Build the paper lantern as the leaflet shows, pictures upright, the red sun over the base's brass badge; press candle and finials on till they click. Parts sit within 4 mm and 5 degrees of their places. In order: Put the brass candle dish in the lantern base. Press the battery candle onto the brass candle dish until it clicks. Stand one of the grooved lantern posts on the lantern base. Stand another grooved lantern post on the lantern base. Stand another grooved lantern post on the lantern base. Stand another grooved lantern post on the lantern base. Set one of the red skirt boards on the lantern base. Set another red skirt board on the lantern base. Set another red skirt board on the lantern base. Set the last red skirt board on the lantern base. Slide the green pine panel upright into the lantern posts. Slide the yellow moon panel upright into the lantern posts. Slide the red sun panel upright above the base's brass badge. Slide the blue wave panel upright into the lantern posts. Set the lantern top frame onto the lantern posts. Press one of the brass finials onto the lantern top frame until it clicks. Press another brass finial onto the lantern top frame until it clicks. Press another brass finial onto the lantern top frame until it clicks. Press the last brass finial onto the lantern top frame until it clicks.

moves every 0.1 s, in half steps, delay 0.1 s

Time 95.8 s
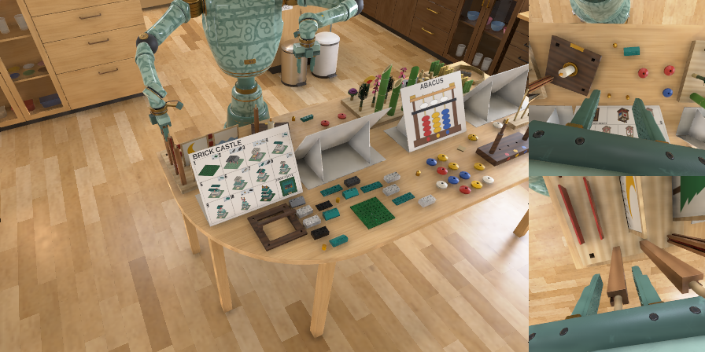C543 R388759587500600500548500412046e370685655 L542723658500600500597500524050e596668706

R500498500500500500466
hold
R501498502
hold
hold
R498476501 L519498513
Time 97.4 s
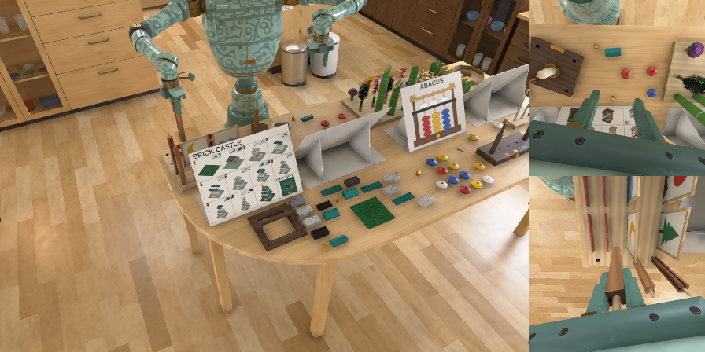C543 R411733599500600500568500427020e366675655 L558723667500600500597500524050e604668722

R603500553500478500500
R601500554500478500500
R602500551501478497500
R600500552501480497500
R600500552500480500500
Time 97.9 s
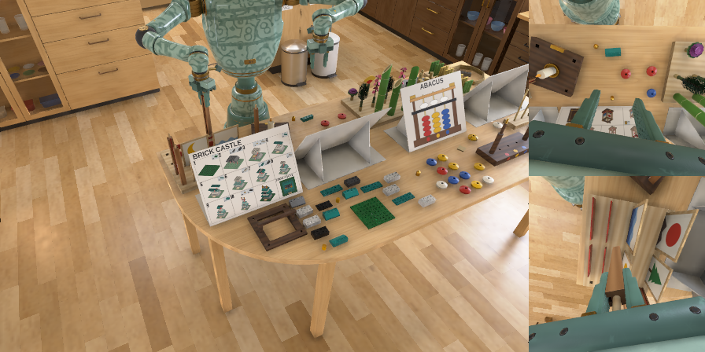C543 R436734612500600500580500441020e376676649 L558723667500600500597499524050e604667722

R600498552500480500500
R603498553500478500500
R600498552500478500500
R598498551500480500500
R600500552501480497500e584508486
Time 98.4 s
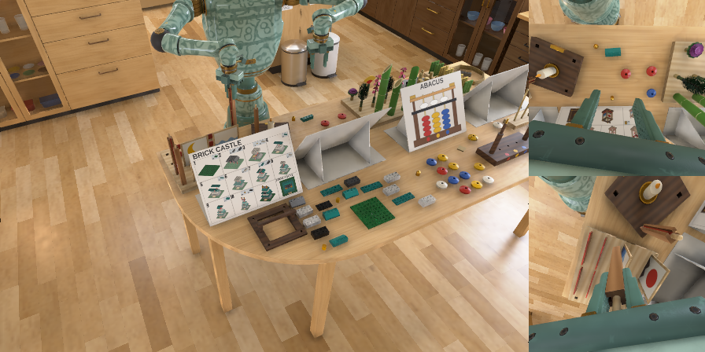C543 R463734625499600500590501457020e396676642 L558723667500600500597499524050e604667722

R601500554501480497500e587510491
R601500554499480498500e591508496
R598498551500480500500e595504501
R599498553500478500500e599504508
R599500553499478498500
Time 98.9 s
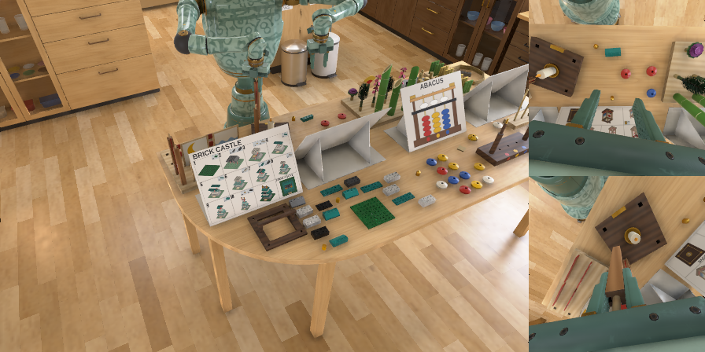C543 R491734639499600500597501475020e422677641 L558723667501600500597499524050e604668722

R599502553499478498500
R596510551499478498500
R581536544499476498500
R563562533499474498500 L498500501
R535566518499478498500
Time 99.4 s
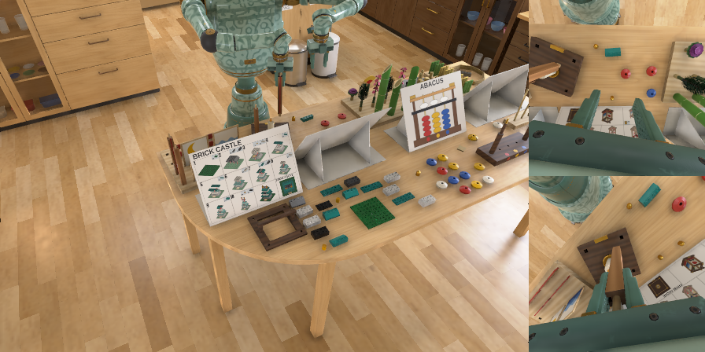C543 R515739651499600500600501497020e446683649 L558723667500600500597499524050e604668722

R512554505499486498500
R500532500499492498500
hold
hold
hold
